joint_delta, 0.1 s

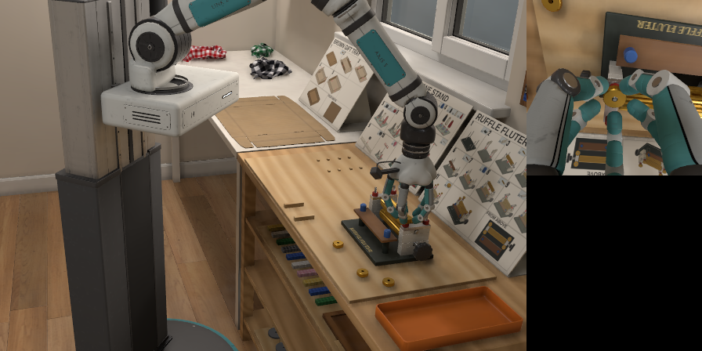R joints -9 53 87 0 40 -73, 651 94 129, 0 0 -100, 15 99 0, 31, tips 0 -23 147, 22 -7 146, 13 19 146, -14 20 146, -23 -7 146. Torso joints 767. Base. Camera 838 -1255 792, -35 85 -40, 92 39 3

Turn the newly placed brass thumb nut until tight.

R499500500495499405499t500500500i500500500m500500500r499500500l500500500 B500500500
